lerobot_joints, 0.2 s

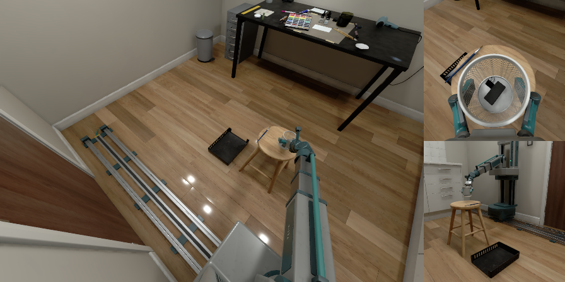R joints -15 69 102 102 39 -29 129, 787 264 547, 59 47 -65, 62 -79 0, 78. Torso joints 439. Base. Camera 9 217 1418, 43 38 -82, 66 -75 0
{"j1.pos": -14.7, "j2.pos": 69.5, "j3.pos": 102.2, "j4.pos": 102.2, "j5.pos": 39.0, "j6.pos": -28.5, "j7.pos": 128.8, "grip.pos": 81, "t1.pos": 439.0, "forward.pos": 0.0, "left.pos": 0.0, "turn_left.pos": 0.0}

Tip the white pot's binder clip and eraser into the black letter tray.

{"j1.pos": -14.8, "j2.pos": 69.5, "j3.pos": 102.1, "j4.pos": 102.1, "j5.pos": 38.9, "j6.pos": -28.5, "j7.pos": 129.0, "grip.pos": 73, "t1.pos": 439.1, "forward.pos": 0.0, "left.pos": 13.6, "turn_left.pos": 0.0}
